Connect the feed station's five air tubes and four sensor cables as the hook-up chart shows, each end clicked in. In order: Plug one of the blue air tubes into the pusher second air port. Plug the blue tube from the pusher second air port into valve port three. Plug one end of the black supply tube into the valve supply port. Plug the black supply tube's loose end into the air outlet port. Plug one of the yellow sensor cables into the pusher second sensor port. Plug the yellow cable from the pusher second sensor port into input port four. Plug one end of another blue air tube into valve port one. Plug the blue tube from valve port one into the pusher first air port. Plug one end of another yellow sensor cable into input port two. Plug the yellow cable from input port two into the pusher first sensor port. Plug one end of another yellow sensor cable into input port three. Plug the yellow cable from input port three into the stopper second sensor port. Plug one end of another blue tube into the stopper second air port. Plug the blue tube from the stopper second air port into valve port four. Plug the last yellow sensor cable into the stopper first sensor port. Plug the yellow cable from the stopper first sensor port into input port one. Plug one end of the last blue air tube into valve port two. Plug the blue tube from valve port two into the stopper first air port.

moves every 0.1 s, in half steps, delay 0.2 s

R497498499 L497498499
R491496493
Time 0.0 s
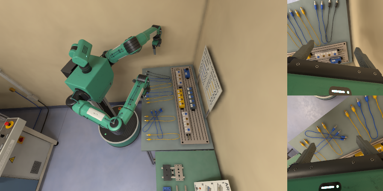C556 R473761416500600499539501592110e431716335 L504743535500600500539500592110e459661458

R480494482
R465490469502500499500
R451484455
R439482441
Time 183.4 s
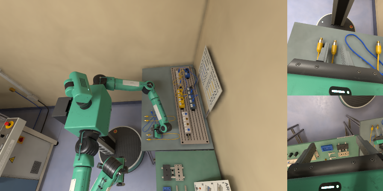C556 R443736270500600500500500600110e390718204 L473822354429571500501500600031e478758437

hold
L499500503
L497500503499500498468
L496498502
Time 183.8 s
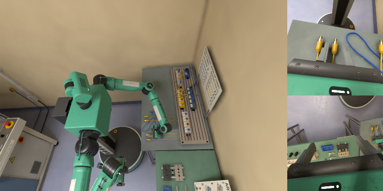C556 R443736270500600500500500600110e390718204 L473824354429571500501500600031e477759436

hold
hold
L501490502
L503476501
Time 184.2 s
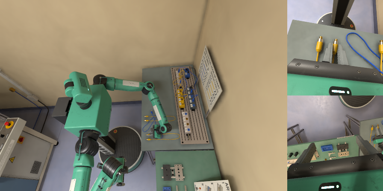C556 R443736270500600500500500600110e390718204 L473824354430571500501500600013e477759437

L505458502500500496500e511470506
L510442502501500491500
L518424501500500485500
L529412501500500478500
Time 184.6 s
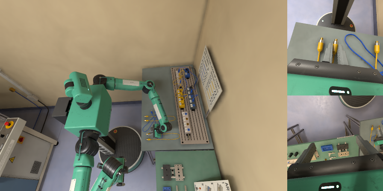C556 R443736270500600500500500600110e390719204 L474818354431573500501500600013e478756438

L539406501499500472500
L545404503500500470500e515420511
L546402502500500468500e514414507
L548402502501500465500
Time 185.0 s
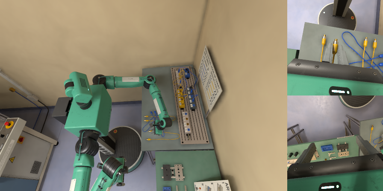C556 R443736270500600500500500600110e390719204 L481800354445583500501500600013e482744441

L548402502501500465500
L548402502501500465500
L548402502499500466500
L546398501499500466500e497420497
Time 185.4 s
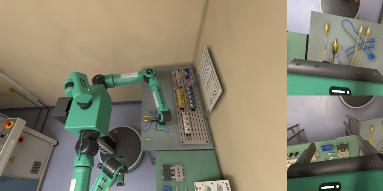C556 R443736270500600500500500600110e390719204 L492779354467595500500500600013e484726443

L539396499500500463500e493416499
L529394497502500462500e490418496
L517394493502500462500e487422495
L505394491499500461500e484426493
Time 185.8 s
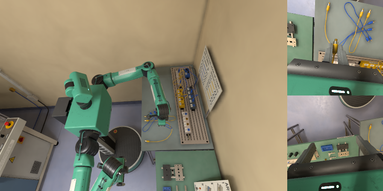C556 R443736270500600500500500600110e390719204 L501757353493600500500500600013e483709444

L498394490499500461500e480424493
L495394489500500463500e476424490
L493392488500500463500e474424485
L491392489499500461500e472426485
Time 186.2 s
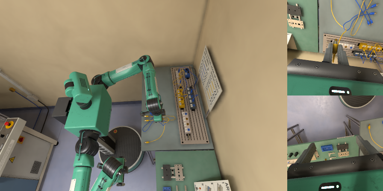C556 R443736270500600500500500600110e390719204 L503735351521598500500500600013e479692443

L493392488501500461500e470430484
L491394489502500462500e466432481
L493394488500500463500e465436482
L493394488500500463500e463438485
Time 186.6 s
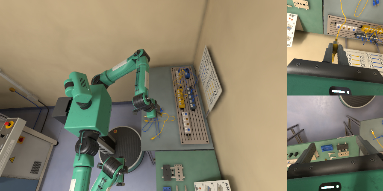C556 R443736270500600500500500600110e390719204 L501712348547588500500500600013e473676440

L492402490501500465500
L492416492500500470500
L493436494499500477500
L497454497499500483500
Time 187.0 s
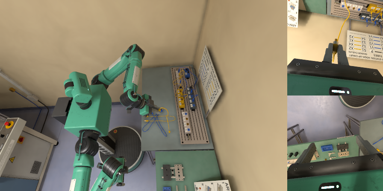C556 R443736270500600500500500600110e390719204 L500691345568573501500499600013e465663437

L497474499500500489500
L498488501
L497496503
hold
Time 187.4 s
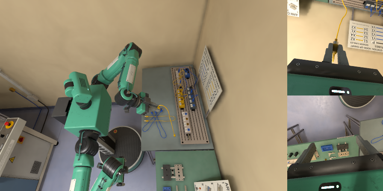C556 R443736270500600500500500600110e391719204 L500683344575566501500500600013e462658436

hold
hold
hold
hold
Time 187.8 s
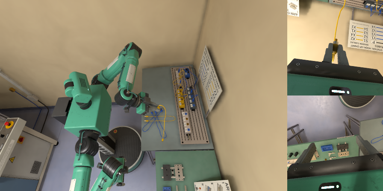C556 R443736270500600500500500600110e390719204 L500683344575566500500500600013e462658436

hold
hold
hold
hold
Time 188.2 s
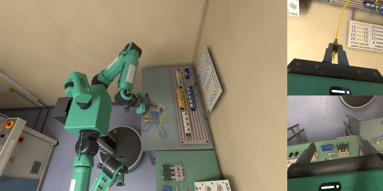C556 R443736270500600500500500600110e390719204 L500683344575566501500500600013e462658436

L497498503
hold
hold
hold
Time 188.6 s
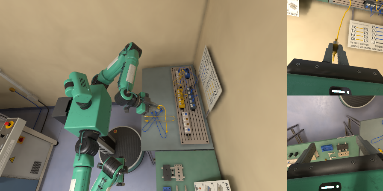C556 R443736270500600500500500600110e390719204 L500683344575566501500500600013e462658436

hold
hold
hold
hold
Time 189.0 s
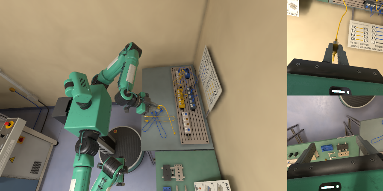C556 R443736270500600500500500600110e390719204 L500683344575566501500500600013e462658436

hold
hold
hold
hold
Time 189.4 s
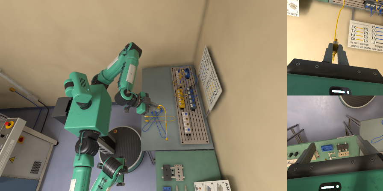C556 R443736270500600500500500600110e390719204 L500683344575566501500500600013e462658436

hold
hold
hold
hold
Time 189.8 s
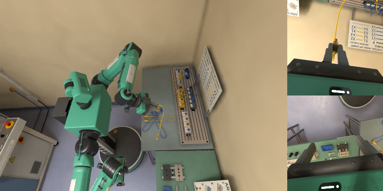C556 R443736270500600500500500600110e390719204 L500683344575566501500500600013e462658436

hold
hold
hold
hold
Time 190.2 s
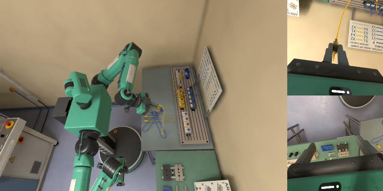C556 R443736270500600500500500600110e390719204 L500683344575566501500500600013e462658436

hold
hold
hold
hold
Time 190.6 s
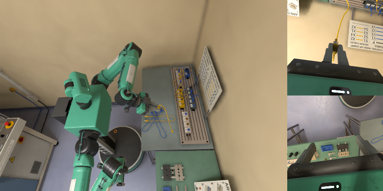C556 R443736270500600500500500600110e390719204 L500683344575566501500500600013e462658436

hold
hold
hold
hold
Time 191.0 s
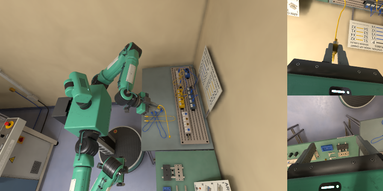C556 R443736270500600500500500600110e390719204 L500683344575566500500500600013e462658436

hold
hold
hold
hold
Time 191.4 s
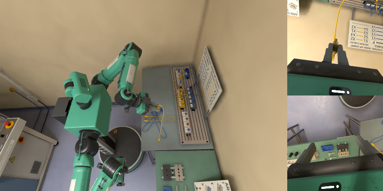C556 R443736270500600500500500600110e390719204 L500683344575566500500500600013e462658436

hold
hold
hold
hold
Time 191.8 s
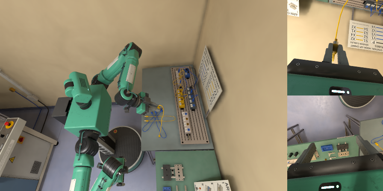C556 R443736270500600500500500600110e390719204 L500683344575566501500500600013e462658436

hold
hold
hold
hold
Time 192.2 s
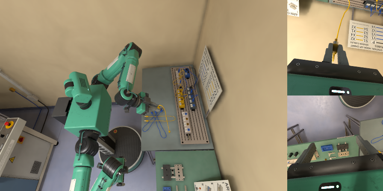C556 R443736270500600500500500600110e390719204 L500683344575566501500500600013e462658436

hold
hold
hold
hold
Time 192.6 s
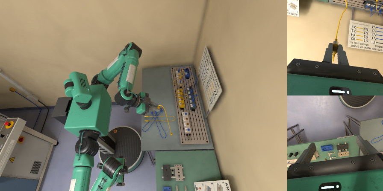C556 R443736270500600500500500600110e390719204 L500683344575566500500500600013e462658436

hold
hold
hold
hold
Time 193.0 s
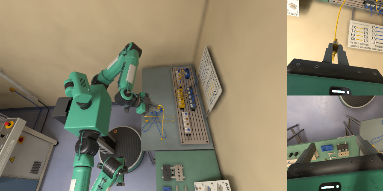C556 R443736270500600500500500600110e390719204 L500683344575566500500500600013e462658436

hold
hold
hold
hold
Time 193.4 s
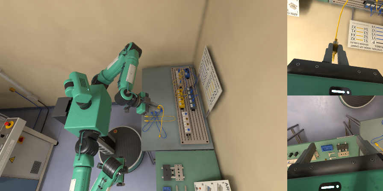C556 R443736270500600500500500600110e390719204 L500683344575566501500500600013e462658436

hold
hold
hold
hold
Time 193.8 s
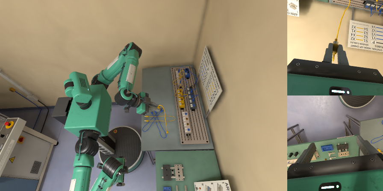C556 R443736270500600500500500600110e390719204 L500683344575566501500500600013e462658436

hold
hold
hold
hold
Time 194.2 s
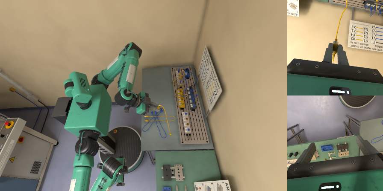C556 R443736270500600500500500600110e390719204 L500683344575566501500500600013e462658436

hold
hold
hold
hold
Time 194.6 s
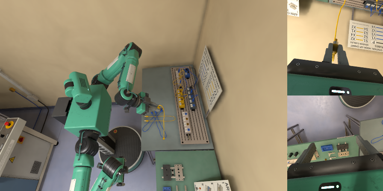C556 R443736270500600500500500600110e390719204 L500683344575566501500500600013e462658436

hold
hold
hold
hold
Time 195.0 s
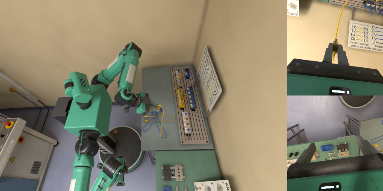C556 R443736270500600500500500600110e390719204 L500683344575566501500500600013e462658436

hold
hold
hold
hold
